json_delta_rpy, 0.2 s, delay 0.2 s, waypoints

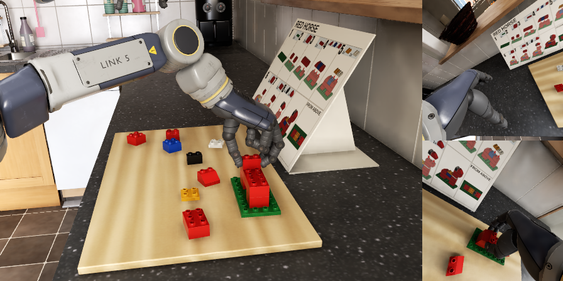R 585 -354 972, 5 5 -100, 95 -31 3, 25, tips 14 25 124, 23 65 125, 6 66 124, -10 43 56, -22 42 51. L 533 149 1219, 0 0 -100, -100 0 0, 96, tips 15 12 123, 21 -106 124, 4 -106 125, -13 -107 122, -28 -104 102. Base. Camera 286 -906 1253, 35 86 -36, 92 -39 -3

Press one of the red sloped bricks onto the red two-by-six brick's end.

{"right": {"position": {"x": 0.6, "y": -0.2, "z": -1.0}, "rotation": {"roll": -0.5, "pitch": 1.1, "yaw": -0.1}, "grip": 0.14, "thumb": {"thumb_x": 0.0, "thumb_y": -0.7, "thumb_z": 0.0}, "index": {"index_x": -0.1, "index_y": 1.5, "index_z": 0.0}, "middle": {"middle_x": 0.0, "middle_y": 0.5, "middle_z": 0.5}, "ring": {"ring_x": -0.3, "ring_y": -0.5, "ring_z": 0.5}, "little": {"little_x": 0.8, "little_y": -0.8, "little_z": 0.6}}, "left": {"position": {"x": 3.1, "y": -1.9, "z": -0.9}, "rotation": {"roll": 0.1, "pitch": 0.1, "yaw": 0.0}}, "base": {"forward": -0.8, "left": -0.5, "turn_left": 0.0}}
